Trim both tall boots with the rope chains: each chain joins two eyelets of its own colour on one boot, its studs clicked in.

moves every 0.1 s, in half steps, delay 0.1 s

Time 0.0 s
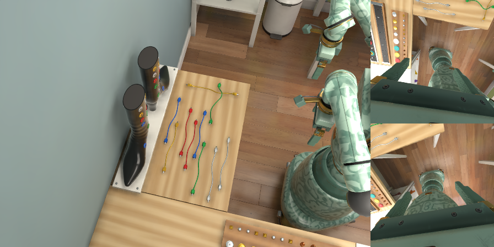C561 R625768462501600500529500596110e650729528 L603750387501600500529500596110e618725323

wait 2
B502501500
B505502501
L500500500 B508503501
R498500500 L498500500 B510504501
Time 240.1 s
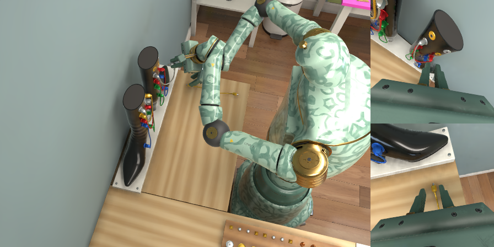C561 R512855504443582510520501598034e588773541 L492785475435572526488457590012e530774394

hold
hold
hold
hold
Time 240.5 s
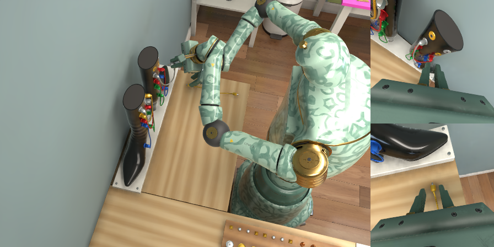C561 R512856504443582510520502598034e588773541 L492785475435572526488457590012e530774394

hold
R498498498
hold
hold
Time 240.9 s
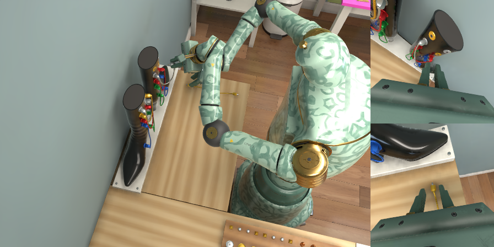C561 R512856504443582510520502598034e587773541 L492785475435572526488457590012e530774394

R500500500 L500498502
R498512500500502500500 L492496510500500502500
R496526501500506500500 L481492522499498504500
R494534501500506500500 L472488533499498504500
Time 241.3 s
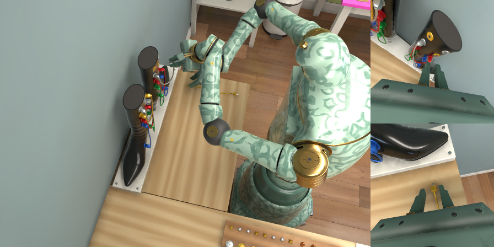C561 R512858504443582511521501598034e587774541 L490784476435571525488458590012e530773395

R494532501500506500500 L470488536499498504500
R498518502 L473492521501500504500
L476494505
L477496493
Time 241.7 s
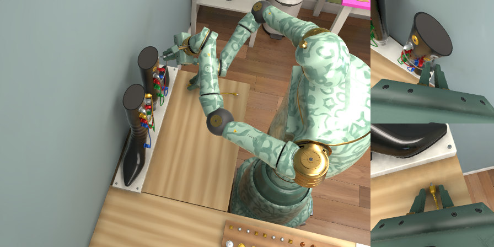C561 R511864504444582513525502597034e585778538 L484783482432570524489458590012e533767401

L479498493
L477498493
R498500500 L477500491
hold
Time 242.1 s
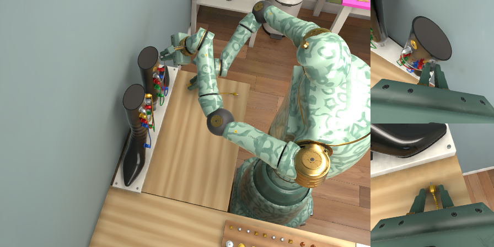C561 R511863504444582513525502597034e585778538 L482782482434570525489458590012e532766400

L487500493
L497500497
L506498501
hold
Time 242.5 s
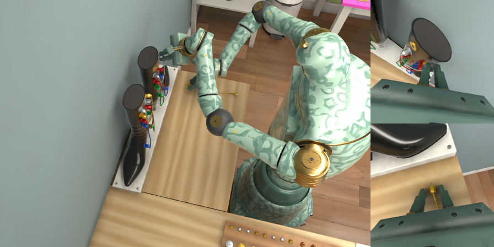C561 R511864504444582513524502597034e585778538 L481782481433570525489457590012e532766400

L506498499
hold
hold
L506498499
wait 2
R504498499
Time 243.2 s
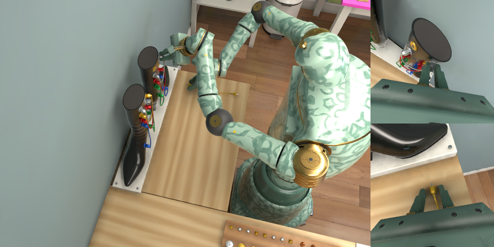C561 R510864504444582513524502597034e585778538 L481782481432569524489457590012e533766400

hold
hold
hold
R502498500500500500466 L497498497
L487498493
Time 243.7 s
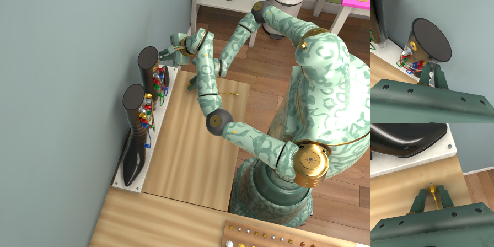C561 R511864504444582513524502597034e585778538 L481782481432569525489457590012e533766400

L482500490
L478500489
L478500489
L479500491
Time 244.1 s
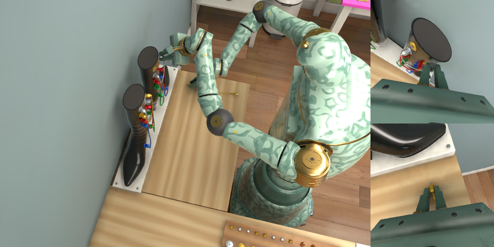C561 R512863504444582513525502597014e585778539 L481782481434570526489457590012e532766400

L487500495
L495500497
L497500497
R498500498
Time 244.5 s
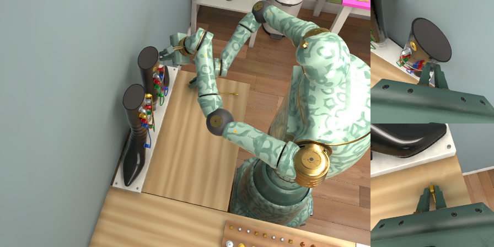C561 R511864504444582513524502597014e585778539 L481782481433570525489457590012e532766400

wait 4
R498502500
hold
hold
R504492499 L497500497500498502540
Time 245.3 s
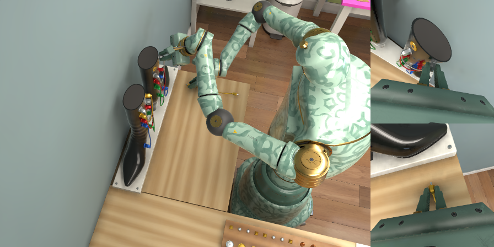C561 R511864504444582513524502597014e585778538 L481782481433570525489457590012e533767400

R513480497500496500500 L497500497500498502540
R530458492500482500500e527466524 L498500498500498500530
R549440490500464500500e549448537 L504498499
R567428486500442500500 L516494501
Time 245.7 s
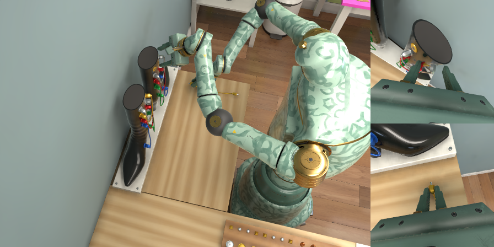C561 R515857503443582507515501599014e588774541 L480783481432570524488457590060e533766400

R578426482500426498500 L526494504498502502500
R572434481500426498500 L534496501493508503500e497504497
R559444482500434500500 L537500498491512504500e493504492
R554448485500438500500 L536502496489516506500e496510491
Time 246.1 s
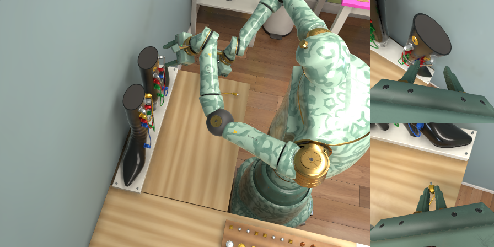C561 R531842500446582479465500594014e606761550 L486782482432569524492460591060e533767400

R552450487500442500500 L530512492480524508500
R552454485498444500500e554486506 L523522489473532512500
R552456485498444498500e557514502 L518526485470536514500
R562452479500432498500e555520502 L518534481462546516500
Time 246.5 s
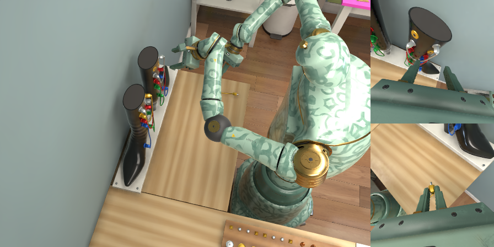C561 R542832497459582459429500571014e618753552 L492785480432568527514476596060e531770397

R581444475498418500500e548514498 L524542475452558522500
R590442473498412500500e533508497 L525550471447566527500
R586446474498416500500 L524548473447566529500
R568452480498432498500 L522550472444566531500
